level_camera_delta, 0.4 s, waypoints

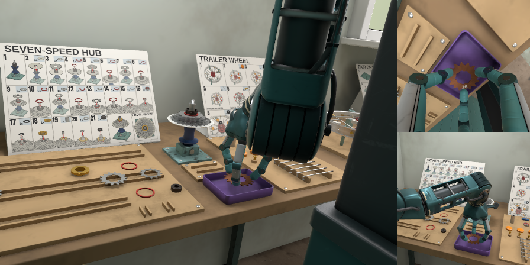R 135 329 710, 0 100 0, 65 0 -76, 51, tips 0 -33 152, 30 17 152, -30 17 152. Base. Camera 367, 4 32 95, 99 -11 0

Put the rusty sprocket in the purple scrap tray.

R500530499500496500485t500508498i487492496m514492495
